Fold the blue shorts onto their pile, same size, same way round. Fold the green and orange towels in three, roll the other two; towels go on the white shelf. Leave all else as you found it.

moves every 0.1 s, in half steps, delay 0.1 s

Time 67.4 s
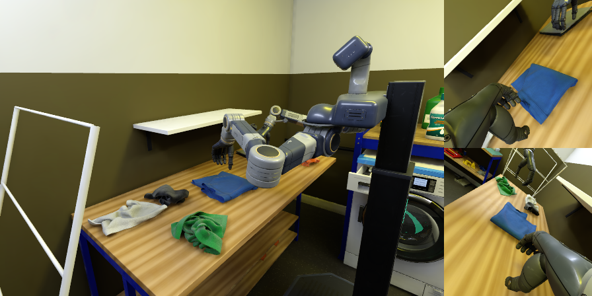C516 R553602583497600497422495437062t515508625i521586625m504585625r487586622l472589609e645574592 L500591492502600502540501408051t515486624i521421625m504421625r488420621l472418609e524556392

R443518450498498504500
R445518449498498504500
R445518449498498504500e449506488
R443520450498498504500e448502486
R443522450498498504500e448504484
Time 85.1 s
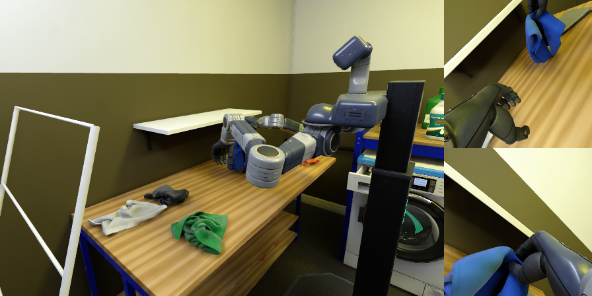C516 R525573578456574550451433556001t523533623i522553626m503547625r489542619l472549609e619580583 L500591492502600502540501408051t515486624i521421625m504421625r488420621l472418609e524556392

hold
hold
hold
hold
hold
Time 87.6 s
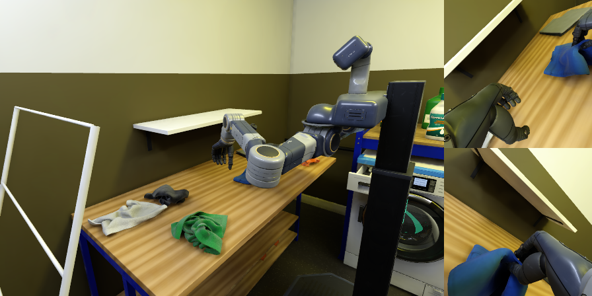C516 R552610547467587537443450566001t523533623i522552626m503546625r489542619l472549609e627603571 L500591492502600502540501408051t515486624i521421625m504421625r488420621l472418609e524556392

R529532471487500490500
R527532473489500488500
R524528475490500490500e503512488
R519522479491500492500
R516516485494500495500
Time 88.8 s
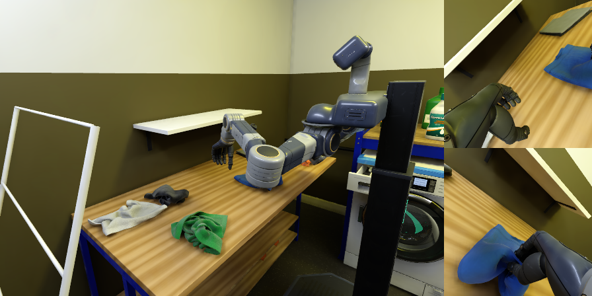C516 R560620538478594526438466571001t523533623i522552626m503546625r489542619l472549609e629608567 L500591492502600502540501408051t515486624i521421625m504421625r488420621l472418609e524556392

R494484499496502498500
R487476500495500496500
R484472502495500496500
R484470502495500496500
R484470502495500496500e474496489
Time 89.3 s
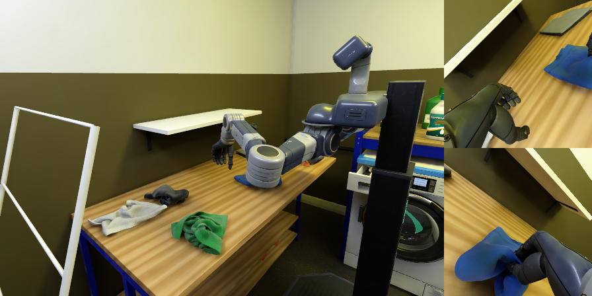C516 R557615538481595522438470572001t523533623i522552626m503546625r489542619l472549609e623607565 L500591492502600502540501408051t515486624i521421625m504421625r488420621l472418609e524556392

R486472501495500496500e484514472
R492480499e496526461
R498490501499500498500e501518474
hold
R503498500
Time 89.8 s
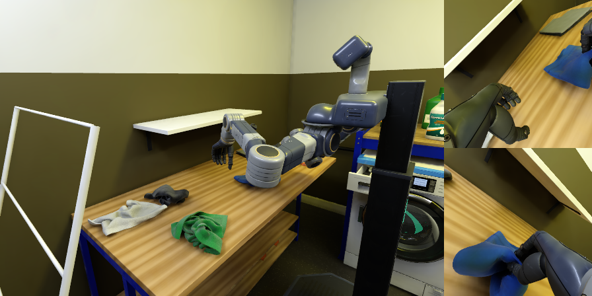C516 R554610538484597520437474573001t523533623i522552626m503546625r489542619l472549609e621610559 L500591492502600502540501408051t515486624i521421625m504421625r488420621l472418609e524556392

hold
hold
hold
B500503499
B498512493
B496527485
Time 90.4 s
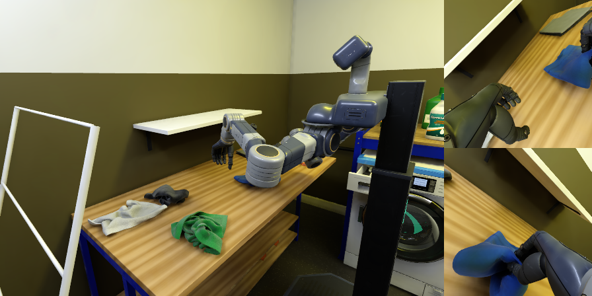C516 R553610538483597519438474574001t523533623i522552626m503546625r489542619l472549609e620610557 L499591492501600501540501408051t515486624i521421625m504421625r488420621l472418609e523556391

B494540478
B493546475
B493545475
B495537480
B497523487
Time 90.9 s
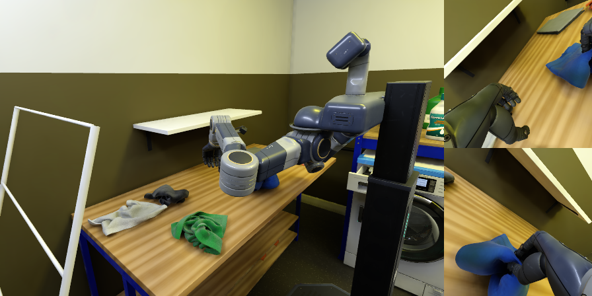C516 R546610523486597522444474579000t523533623i522552626m503546625r489542619l472549609e615610539 L488591482502600502532501405051t515486624i521421625m504421625r488420621l472418609e503556381

hold
hold
hold
hold
hold
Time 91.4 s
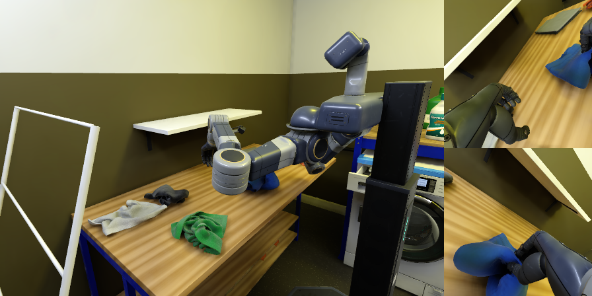C516 R547610525485597521445474579000t523533623i522552626m503546625r489542619l472549609e615610538 L488591484501600501531501405051t515486624i521421625m504421625r488420621l472418609e502556381

hold
hold
hold
hold
hold
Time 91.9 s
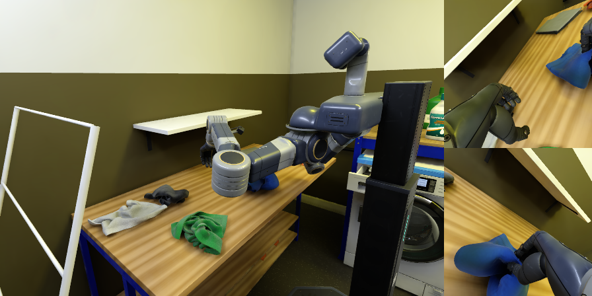C516 R546610524485597521445474579000t523533623i522552626m503546625r489542619l472549609e615610538 L488591483502600502531501405051t515486624i521421625m504421625r488420621l472418609e502556381

hold
Le498512504
Le495544514
Le495572521
Le497582532
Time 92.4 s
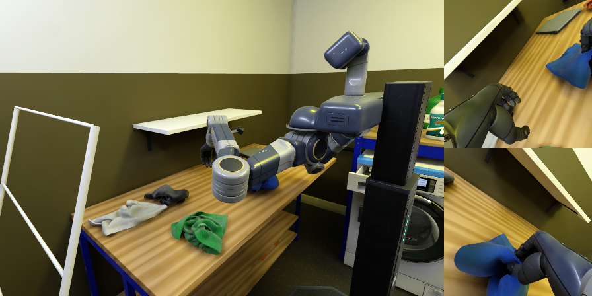C516 R546610524485597521445474579000t523533623i522552626m503546625r489542619l472549609e615610538 L488591483502600502531501405051t515486624i521421625m504421625r488420621l472418609e501565383

Le499580538
Le501574542
Le503570545
Le505566551
Le506562552
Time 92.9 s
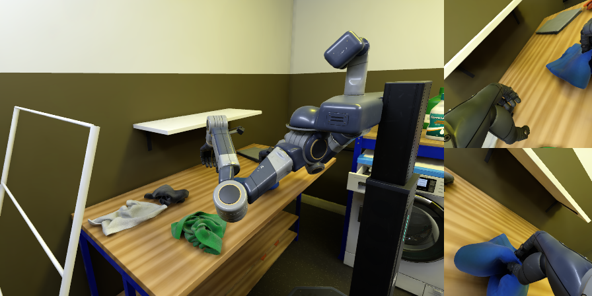C516 R546610524486597521445474579000t523533623i522552626m503546625r489542619l472549609e615610537 L488591483502600502531501405051t515486624i521421625m504421625r488420621l472418609e502586395

L502498499e510556554
Le512552556
Le513546558
L507502500501500502500t500507500i500492500m500492500r500492500l500492500e516540545
L514506499507502502500t500515500i500485500m500485500r500485500l501489498e523534518
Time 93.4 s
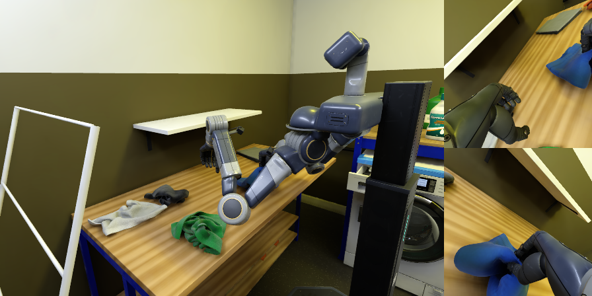C516 R546610524486597521445474579000t523533623i522552626m503546625r489542619l472549609e615610538 L488591483502600503531502405054t515488624i521419625m504419625r488418622l472415610e506600409

L523510501514506505500t500513500r500487500l501492498
L532512499519508506500l500494498
L539516499522510506500
L542522499525510507500
L543524501528510507500
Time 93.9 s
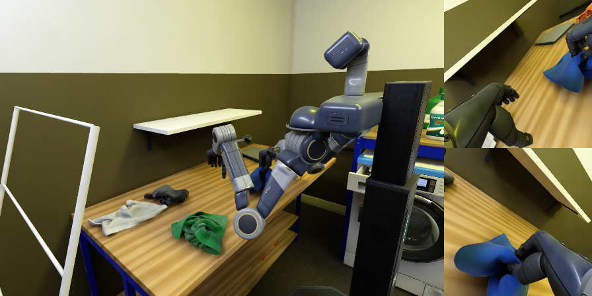C516 R546610524485597521445474579000t523533623i522552626m503546625r489542619l472549609e615610538 L496596483498598521523521405080t515501624i521406625m504406625r487406622l473405607e522613408

L544524502529512509500
L545524504529512509500
L545526504528510507500
L545528504525510507500
L546530506524510505500
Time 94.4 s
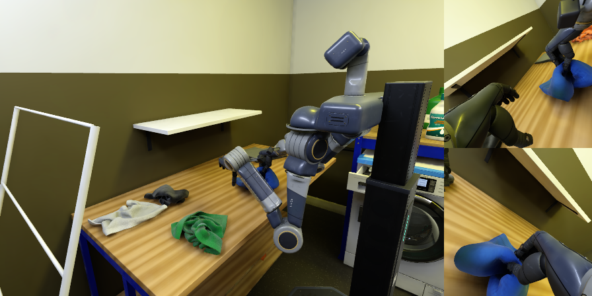C516 R546610524486597521445474579000t523533623i522552626m503546625r489542619l472549609e615610538 L507603485494588547511547412080t515501624i521406625m504406625r487405622l473405607e556627417

L548532507521510502500
L549534506521508502500
L551536505523510501500
L550536508523510501500
L546534511521510502500
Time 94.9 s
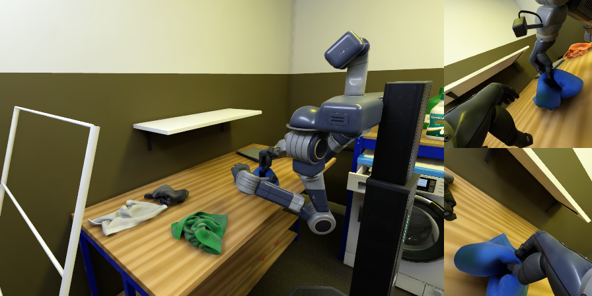C516 R546610524485597521445474579000t523533623i522552626m503546625r489542619l472549609e615610538 L521612488498576565503566425080t515501624i521406625m504406625r487405622l473405607e588622439

L542530513521510502500
L536524518516508501500
L527518527507504500500
L520516537503502500500
L512514546
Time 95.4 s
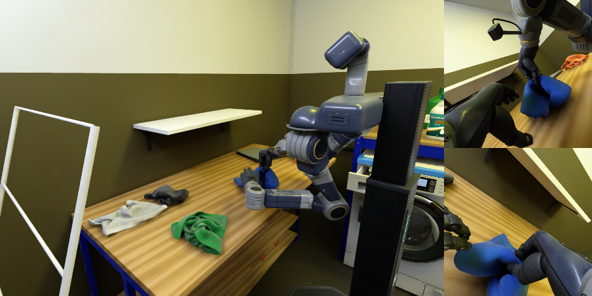C516 R546610524485597521445474579000t523533623i522552626m503546625r489542619l472549609e615610538 L530618496501567574498574433080t515501624i521406625m504406625r487405622l473405607e599615444

L502510550
L499506553e498502497
L496504548e492504499
L494502539
L495500526
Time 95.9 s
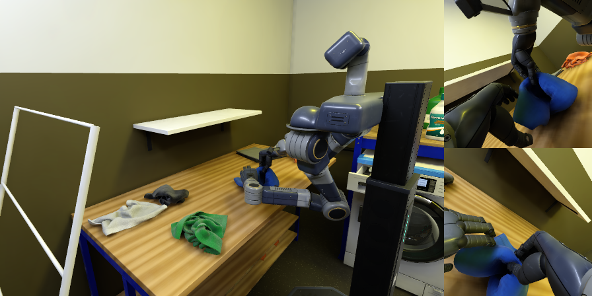C516 R546610524485597521445474579000t523533623i522552626m503546625r489542619l472549609e615610538 L529620509502567574498574433080t515501624i521406625m504406625r487405622l473405607e598616442

hold
hold
hold
hold
L502502503
L503504510
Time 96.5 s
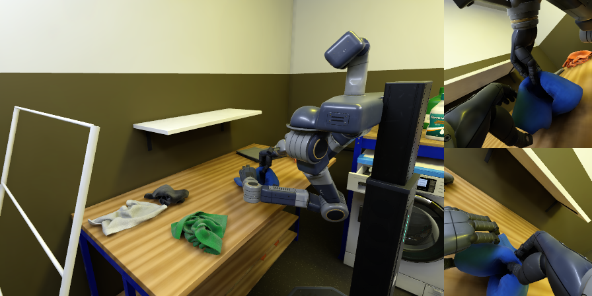C516 R546610524485597521445474579000t523533623i522552626m503546625r489542619l472549609e615610537 L529620511501567574498574433080t515501624i521406625m504406625r487405622l473405607e598617442

L504504512
L503504510
hold
hold
hold
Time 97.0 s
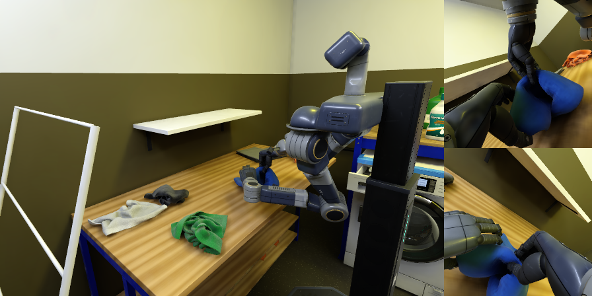C516 R546610524485597521445474579000t523533623i522552626m503546625r489542619l472549609e615610538 L529621514501567574498574433080t515501624i521406625m504406625r487405622l473405607e598617442

hold
Lt500494500i500506500m500505500r500505500l500505502
hold
Lt500495500i500506500m500505500r500505500l500505502
Lt500495500i500506500m500505500r500505500l500505501
Lt500495500i500506500m500505500r500505500l500504500
Lt500495500i500506500m500505500r500505500l500503500
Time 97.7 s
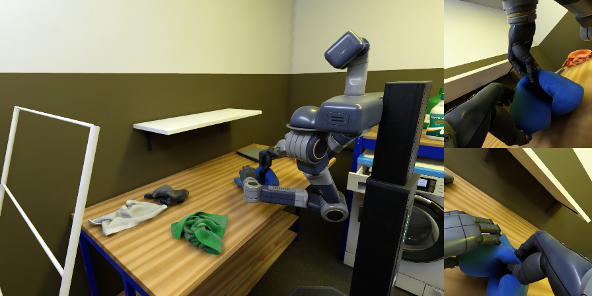C516 R546610524485597521445474579000t523533623i522552626m503546625r489542619l472549609e615610538 L529621514501567574498574433064t515493624i521415625m504413625r488413622l473414610e598617442

Lt500495500i500505500m500505500r500505500l500503499
Lt500495500i500505500m500505500r500505500l500504500
Lt500496500i500505500m500505500r500505500l500504500
Lt500496500i500505500m500505500r500505500l500505500
Lt500496500i500504500m500505500r500505500
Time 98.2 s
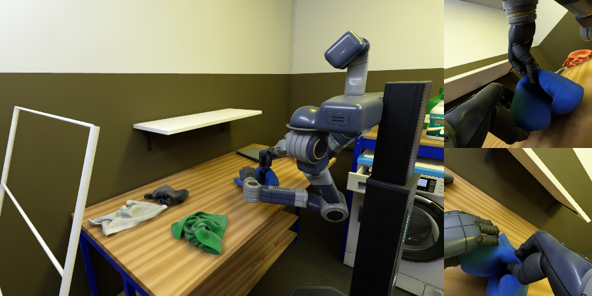C516 R546610524485597521445474579000t523534623i522552626m503546625r489542619l472549609e615610538 L529621514501567574498574433049t515486624i521423625m504421625r488421622l473420609e598617442

Lt500496500i500505500m500505500r500505500l500504500
Lt500496500i500504500m500505500r500505500l500505500
Lt500496500i500504500m500505500r500505500l500505500
Lt500496500i500504500m500505500r500505500l500505500
Lt500496500i500504500m500505500r500505500l500505500
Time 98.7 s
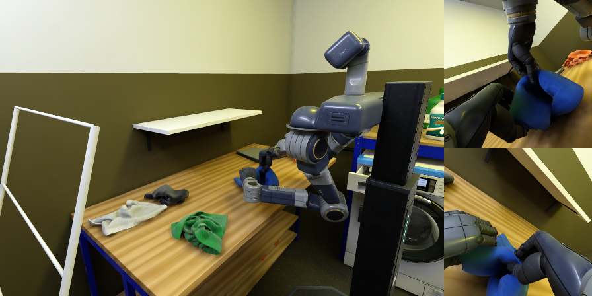C516 R546610524485597521445474579000t523534623i522552626m503546625r489542619l472549609e615610538 L529621514501567574498574433036t515481624i521430625m504430625r488429622l473427609e598617442

Lt500495500i500504500m500505500r500505500l500505500
Lt500495500i500504500m500505500r500505500l500505500
Lt500495500i500505500m500505500r500505500l500505500
Lt500495500i500505500m500505500r500505500l500505500
Lt500495500i500505500m499505500r500505500l500505500
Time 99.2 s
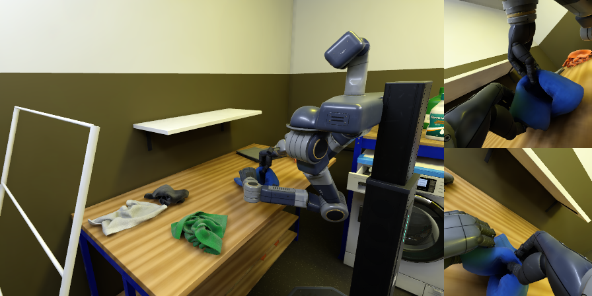C516 R546610524485597521445474579000t523534623i522552626m503546625r489542619l472549609e615610538 L529621514501567574498574433023t515474624i521436625m505438625r488437622l472436609e598617442

Lt500495500i500505500m499505500r500505500l500505500
Lt500495500i500505500m500505500r500505500l500505500
Lt500495500i500506500m500505500r500505500l500505500
Lt500494500i500506500m500505500r500505500l500505500
Lt500494500i500506500m500505500r500505500l500506500
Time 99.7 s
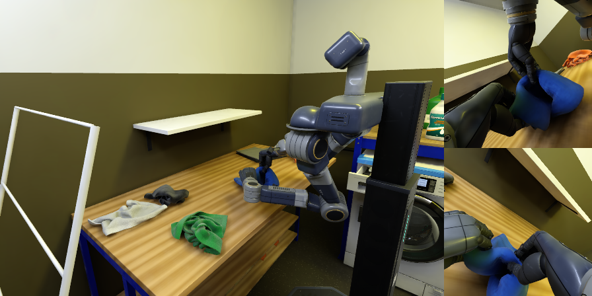C516 R546610524485597521445474579000t523534623i522552626m503546625r489542619l472549609e615610538 L529621514501567574498574433008t515467625i521444626m504446625r488445622l472444609e598617442

Lt500494500i500507499m500505500r500505500l500506500
Lt500493499i500507498m500506499r500506500l501505500
Lt500492499i500507498m500505499
Lt501486496i499508497m501504498
Lt502475490i498514494m501507496
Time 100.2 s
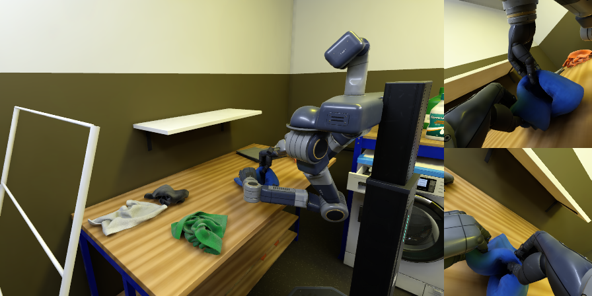C516 R546610524485597521445474579000t523533623i522552626m503546625r489542619l472549609e615610537 L529621514501567574498574433001t515465626i522448626m503450626r488453622l473451610e598617442

Lt504466485i498519492m501510495
hold
Lm502510495
Lt504467485i499519492
Lm502510495
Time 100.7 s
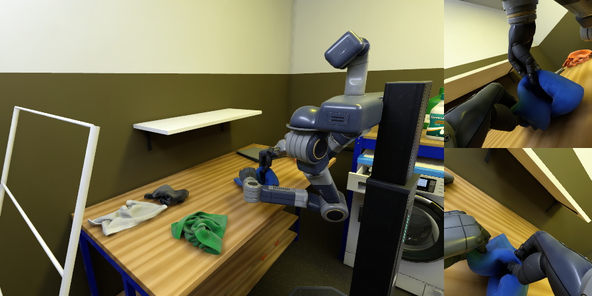C516 R546610524485597521445474579000t523533623i522552626m503546625r489542619l472549609e615610537 L529621514501567574498574433000t515463625i521449626m504450626r488454622l473451609e598617442

hold
hold
Lm500511494
hold
hold
hold
